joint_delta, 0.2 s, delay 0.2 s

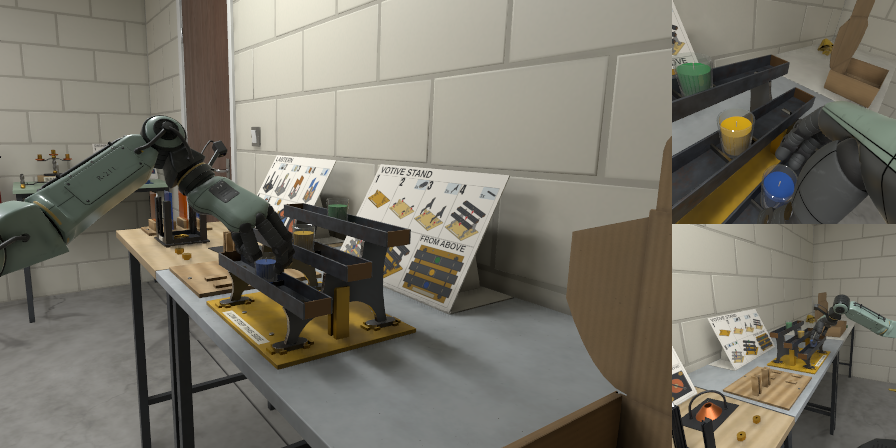R joints -36 -5 124 -41 -97 91, 497 132 118, 37 19 -91, 49 -87 2, 60, tips 20 16 149, 31 95 150, 8 95 150, -13 49 77. Torso joints 750. Base. Camera 296 -689 329, 37 91 -18, 93 -38 1

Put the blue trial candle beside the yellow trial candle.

R485525542466448454499t500501500i500500500m500500500r500499502
